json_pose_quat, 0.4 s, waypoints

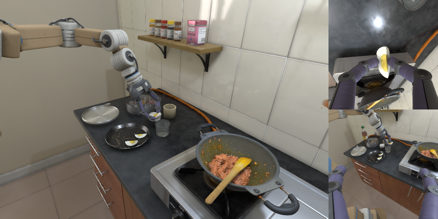R 280 -17 429, 15 93 -35, 97 -20 -13, 126, tips 0 -74 146, 0 74 147. L 422 508 185, 48 -2 -88, 51 82 26, 14, tips 0 16 146, 0 -15 147. Camera 555 -141 557, -13 87 -47, 99 15 1
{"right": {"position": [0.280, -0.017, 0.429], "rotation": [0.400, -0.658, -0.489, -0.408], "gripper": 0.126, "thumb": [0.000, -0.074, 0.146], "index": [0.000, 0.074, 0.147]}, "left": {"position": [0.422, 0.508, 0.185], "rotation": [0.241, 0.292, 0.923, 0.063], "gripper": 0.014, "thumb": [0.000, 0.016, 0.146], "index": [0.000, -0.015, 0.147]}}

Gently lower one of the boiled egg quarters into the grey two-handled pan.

{"right": {"rotation": [0.400, -0.658, -0.489, -0.409]}, "left": {"position": [0.540, 0.434, 0.247], "rotation": [0.266, 0.282, 0.921, 0.029], "gripper": 0.000, "thumb": [0.000, 0.014, 0.145], "index": [0.000, -0.013, 0.146]}}
